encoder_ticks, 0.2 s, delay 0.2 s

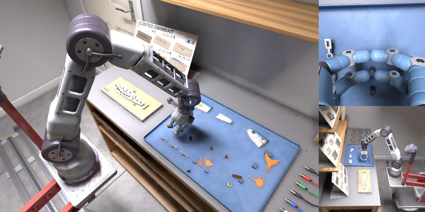R joints 33 26 114 16 48 -44, 728 -205 39, 0 24 -97, 100 0 0, 0, tips 19 -8 130, 18 5 130, -18 11 131, -18 -11 131. Torso joints 303. Base. Camera 290 -616 806, 44 54 -72, 70 -71 -9
2419,2344,3350,2229,2596,1547,0,19,-8,130,18,5,130,-18,11,131,-18,-11,131,303,0,0,2048

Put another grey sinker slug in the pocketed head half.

2340,2249,3408,2258,2606,1697,0,19,-7,129,18,3,128,-18,7,129,-18,-7,129,303,0,0,2048
